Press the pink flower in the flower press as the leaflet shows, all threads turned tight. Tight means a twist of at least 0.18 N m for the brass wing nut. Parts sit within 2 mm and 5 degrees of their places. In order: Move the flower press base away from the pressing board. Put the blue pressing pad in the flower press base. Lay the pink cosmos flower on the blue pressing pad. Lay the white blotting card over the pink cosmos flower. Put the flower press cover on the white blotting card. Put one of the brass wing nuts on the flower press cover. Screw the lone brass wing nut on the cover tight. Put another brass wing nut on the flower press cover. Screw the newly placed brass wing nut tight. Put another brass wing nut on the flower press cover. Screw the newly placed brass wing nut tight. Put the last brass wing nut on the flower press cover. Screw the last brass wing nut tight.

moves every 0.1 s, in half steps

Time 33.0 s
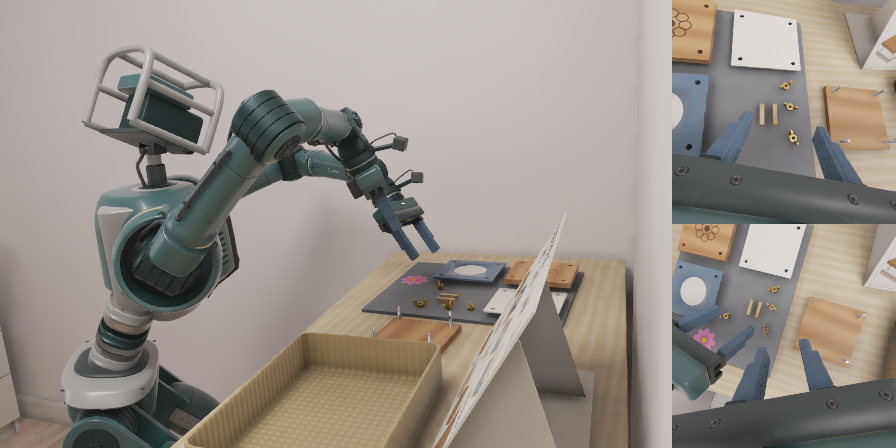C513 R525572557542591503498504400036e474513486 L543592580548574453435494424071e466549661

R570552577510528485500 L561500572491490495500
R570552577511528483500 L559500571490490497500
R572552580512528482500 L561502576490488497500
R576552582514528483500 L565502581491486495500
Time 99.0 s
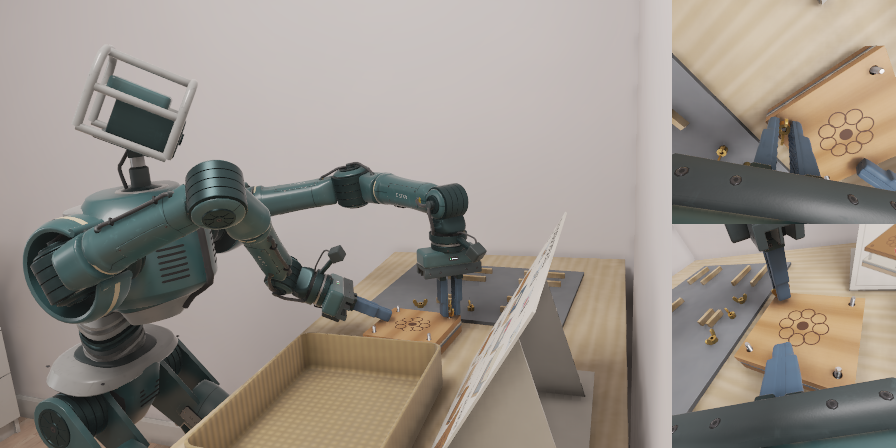C513 R517610539589545498498500400000e452537485 L545611536500600501402500479013e505558599

L503510499500500500521
L503508499
hold
L504500500
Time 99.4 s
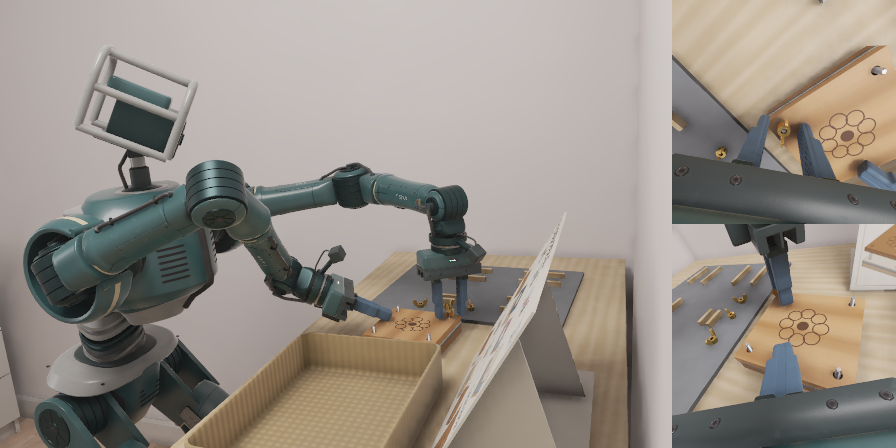C513 R517610539589545498498500400000e452537485 L545612536500600501402500479034e506558599

L511492501
L515484501
L512488502
hold
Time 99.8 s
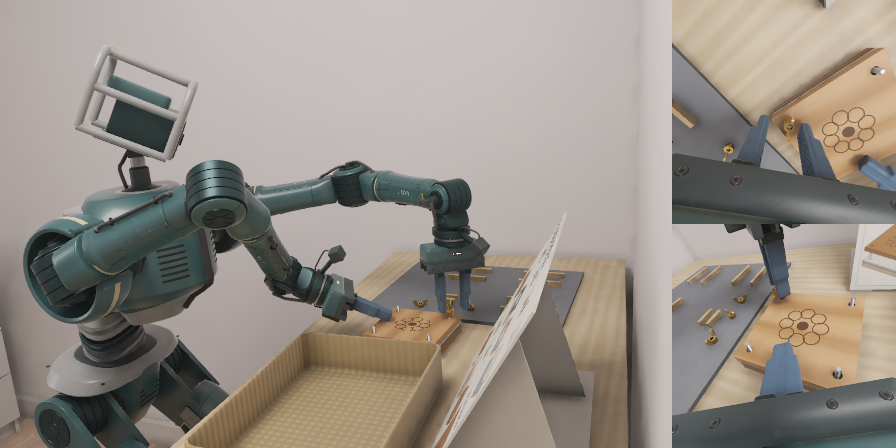C513 R517610539589545498498500400000e452537485 L547609537500600501402500480034e505557598

hold
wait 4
L503506499
hold
hold
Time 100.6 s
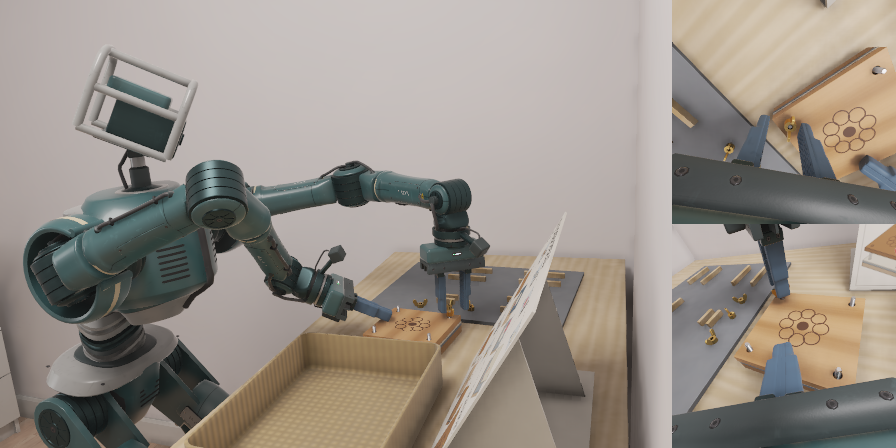C513 R517610539589545498498500400000e452537485 L547609537500600501402500479034e505557598

hold
L501502519499496502500
L501502537499492502500
L513504534499490502500
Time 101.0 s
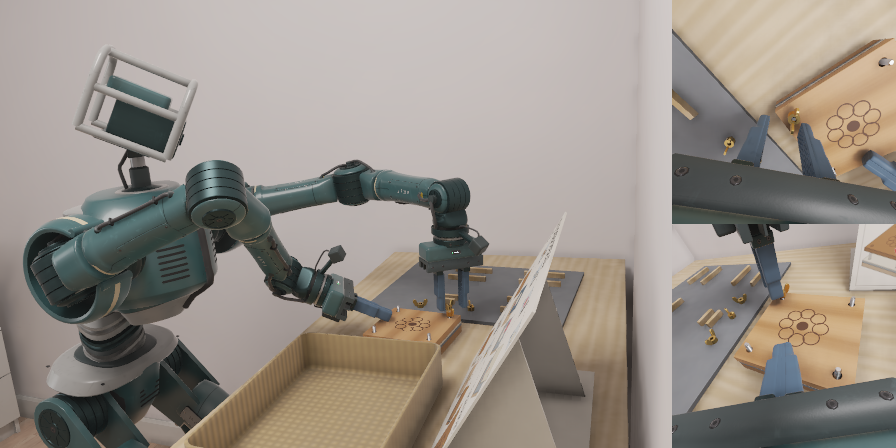C513 R517610539589545499498500400000e452537485 L547609541500600500403500477034e506557603

L527504522500490500500
L536504506500492500500
L540504494500492500500
L534506475500490500500
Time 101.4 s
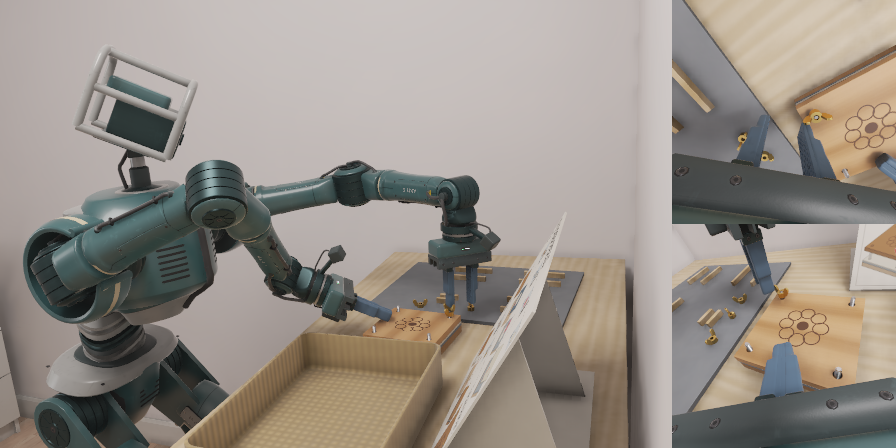C513 R517610539589545498498500400000e452537485 L553609543500600500405500470034e506557600

L523506462502490501500
L510506457500490500500
L498504458500492500500
L482504470500492500500
